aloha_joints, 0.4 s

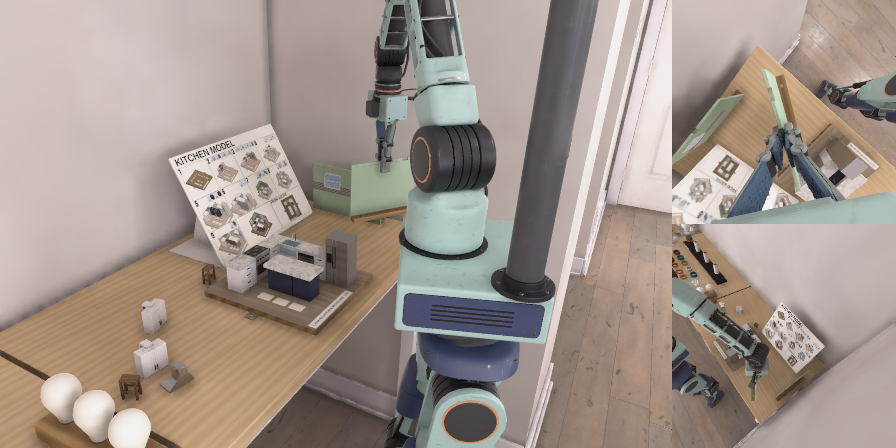R joints 67 28 -10 101 6 51 -114, 163 -478 237, 0 -1 -100, -57 82 -1, 5. Torso joints 454. Base. Camera 92 839 662, 13 -90 -41, -99 -15 1
[1.162, 0.494, -0.176, 1.761, 0.109, 0.884, -1.993, 0.04, 0.454, 0.000, 0.000, 0.000]

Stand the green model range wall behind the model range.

[0.922, 0.398, -0.299, 1.781, 0.142, 0.973, -1.271, 0.00, 0.454, 0.000, 0.000, 0.000]
